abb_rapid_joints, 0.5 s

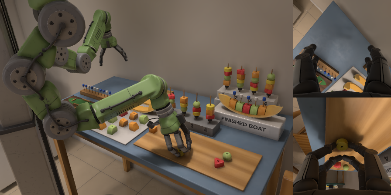R joints 4 -46 53 98 132 105 96, 391 -281 31, 28 -27 -92, 70 72 0, 25, tips 19 -20 146, 18 20 146, -18 7 142, -18 -7 142. L joints 45 -22 70 81 111 159 -133, 362 478 175, 15 14 -98, 94 -31 10, 126, tips 18 74 147, 18 -74 147, -18 -74 147, -18 74 147. Torso joints 714. Base. Camera 37 -910 583, 31 85 -43, 92 -38 -8
T_ROB_R: MoveAbsJ [3.8,-45.8,52.6,97.9,132.4,104.9,95.7], vmax, fine, tool0;
T_ROB_R: g_MoveTo 24.6;
T_ROB_R: Set_thumb [18.7,-20.2,146.4];
T_ROB_R: Set_index [18.4,20.4,146.2];
T_ROB_R: Set_middle [-18.4,6.6,142.2];
T_ROB_R: Set_ring [-18.4,-6.7,142.2];
T_ROB_L: MoveAbsJ [45.1,-22.4,70.3,80.7,110.5,159.2,-132.6], vmax, fine, tool0;
T_ROB_L: g_MoveTo 126.1;
T_ROB_L: Set_thumb [18.4,74.0,146.6];
T_ROB_L: Set_index [18.4,-74.1,146.5];
T_ROB_L: Set_middle [-18.4,-74.1,146.5];
T_ROB_L: Set_ring [-18.4,74.1,146.5];
Set_torso [714.0];
Set_base [0.0,0.0,0.0];

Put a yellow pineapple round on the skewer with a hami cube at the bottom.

T_ROB_R: MoveAbsJ [-0.2,-47.5,59.1,99.7,126.6,114.7,91.4], vmax, fine, tool0;
T_ROB_R: g_MoveTo 9.8;
T_ROB_R: Set_thumb [18.6,-9.3,142.9];
T_ROB_R: Set_index [18.4,3.3,140.9];
T_ROB_R: Set_middle [-18.4,3.7,141.1];
T_ROB_R: Set_ring [-18.4,-3.8,141.1];
Set_base [0.1,0.0,0.0];
